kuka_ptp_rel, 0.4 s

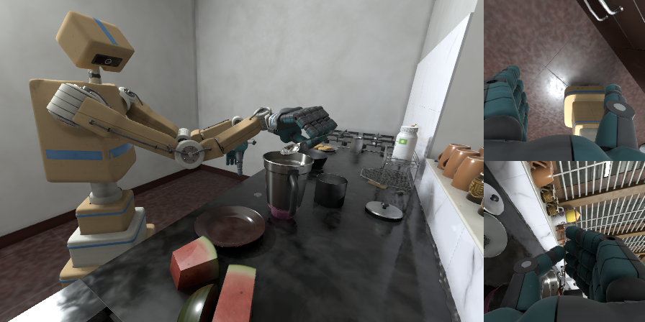R joints 63 9 59 -71 -86 76, 774 -402 1087, 36 -93 -5, -18 -12 98, 0, tips 0 -11 179, 43 12 183, 14 13 183, -14 12 183, -43 12 183. L joints 51 15 67 17 -113 100, 652 243 764, 0 0 -100, 0 -100 0, 156, tips 0 97 180, 43 -93 183, 14 -93 183, -14 -93 183, -43 -93 183. Torso joints 397. Camera 402 -983 1201, 21 93 -31, 98 -21 3

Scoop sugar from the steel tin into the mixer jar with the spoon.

R: PTP_REL {A1 -2.82, A2 0.38, A3 8.61, A4 -0.97, A5 0.31, A6 13.27}
